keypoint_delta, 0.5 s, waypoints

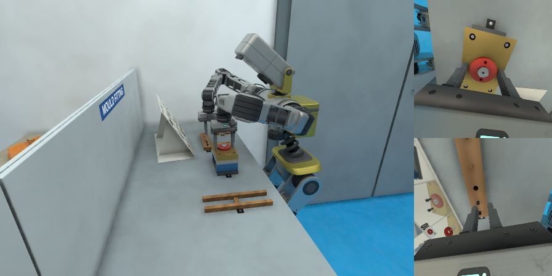R -2 485 1260, 0 100 0, 97 0 23, 22. L 67 458 1017, 1 100 0, -99 1 -13, 67. Base. Camera 568, -1 38 92, 100 3 0

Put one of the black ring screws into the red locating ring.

R499503492501500499500500500 L484447496499501520500501478 B500500500
